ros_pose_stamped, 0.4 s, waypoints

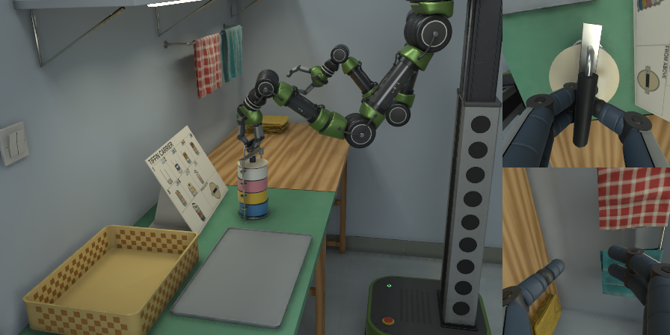R 600 -221 360, 97 0 -23, 23 0 97, 49, tips 0 -34 145, 12 33 146, -12 33 146. L 638 361 243, -2 0 -100, 97 -23 -2, 0, tips 0 -2 139, 12 4 142, -12 3 141. Base. Camera 186 2037 787, 25 -91 -33, -97 -25 -4
right_pose: {position: {x: 0.5998, y: -0.2208, z: 0.3604}, orientation: {x: 0.555, y: 0.553, z: 0.438, w: 0.440}}
right_gripper: {position: 0.0495}
right_thumb: {thumb_x: 0.0000, thumb_y: -0.0338, thumb_z: 0.1454}
right_index: {index_x: 0.0115, index_y: 0.0327, index_z: 0.1465}
right_middle: {middle_x: -0.0115, middle_y: 0.0327, middle_z: 0.1465}
left_pose: {position: {x: 0.6381, y: 0.3614, z: 0.2427}, orientation: {x: -0.785, y: -0.619, z: 0.005, w: 0.006}}
left_gripper: {position: 0.0000}
left_thumb: {thumb_x: 0.0000, thumb_y: -0.0024, thumb_z: 0.1393}
left_index: {index_x: 0.0115, index_y: 0.0038, index_z: 0.1416}
left_middle: {middle_x: -0.0115, middle_y: 0.0031, middle_z: 0.1414}
base: {forward: 0.0000, left: 0.0000, turn_left: 0.000}

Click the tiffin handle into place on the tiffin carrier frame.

right_pose: {position: {x: 0.5982, y: -0.2208, z: 0.3607}, orientation: {x: 0.555, y: 0.553, z: 0.439, w: 0.440}}
right_gripper: {position: 0.0500}
right_thumb: {thumb_x: 0.0000, thumb_y: -0.0338, thumb_z: 0.1451}
right_index: {index_x: 0.0115, index_y: 0.0336, index_z: 0.1465}
right_middle: {middle_x: -0.0115, middle_y: 0.0336, middle_z: 0.1465}
left_pose: {position: {x: 0.6374, y: 0.3613, z: 0.2536}, orientation: {x: -0.785, y: -0.619, z: 0.004, w: 0.006}}
left_thumb: {thumb_x: 0.0000, thumb_y: -0.0223, thumb_z: 0.1247}
left_index: {index_x: 0.0115, index_y: 0.0197, index_z: 0.1317}
left_middle: {middle_x: -0.0115, middle_y: 0.0189, middle_z: 0.1316}
base: {forward: -0.0002, left: 0.0000, turn_left: 0.000}
